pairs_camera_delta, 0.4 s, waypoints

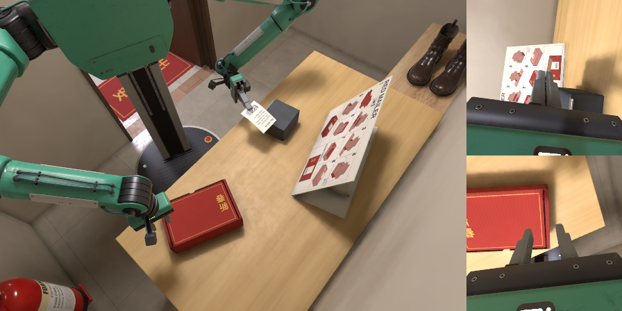R -212 195 854, 7 50 86, -87 45 -20, 36. L 58 -178 1097, 41 82 -39, 2 42 91, 0. Base. Camera 994, -8 -50 -86

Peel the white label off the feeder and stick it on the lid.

R: position x=+5 y=+1 z=+3 rotation rx=+0.1 ry=+1.3 rz=+1.4 | L: position x=-53 y=+78 z=-41 rotation rx=+0.5 ry=+3.3 rz=+5.8 grip=-1 | base forward=+0 left=+0 turn_left=+0.1
